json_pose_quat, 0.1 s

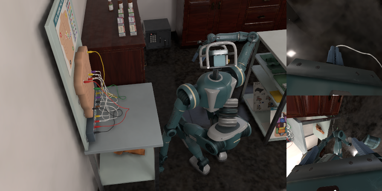R 324 -87 807, -5 59 -80, 17 -79 -59, 110. L 39 519 30, -9 55 -83, 99 16 1, 2. Base. Camera -969 1089 2028, 65 -34 -68, -50 -87 -4
{"right": {"position": [0.324, -0.087, 0.807], "rotation": [0.314, -0.945, -0.088, -0.003], "gripper": 0.110}, "left": {"position": [0.039, 0.519, 0.030], "rotation": [0.221, -0.618, -0.730, -0.192], "gripper": 0.002}, "base": [0.000, 0.000, 0.000]}

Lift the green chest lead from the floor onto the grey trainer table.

{"right": {"rotation": [0.315, -0.945, -0.088, -0.003]}, "left": {"gripper": 0.000}, "base": [-0.003, -0.008, 0.115]}
